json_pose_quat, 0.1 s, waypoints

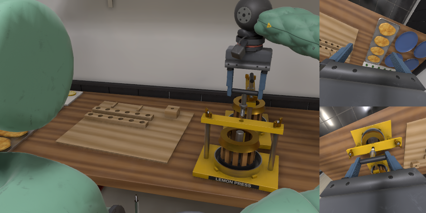R 629 -355 253, 0 0 -100, 20 98 0, 69. L 697 376 317, 0 0 -100, 0 100 0, 110. Camera -158 -247 582, 89 14 -43, 15 -99 -2
{"right": {"position": [0.629, -0.355, 0.253], "rotation": [0.001, -0.101, -0.995, 0.001], "gripper": 0.069}, "left": {"position": [0.697, 0.376, 0.317], "rotation": [0.001, 0.000, -1.000, 0.000], "gripper": 0.110}}

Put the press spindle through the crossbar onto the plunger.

{"right": {"position": [0.629, -0.355, 0.252], "rotation": [-0.001, -0.097, -0.995, -0.001], "gripper": 0.059}, "left": {"position": [0.696, 0.376, 0.317]}}
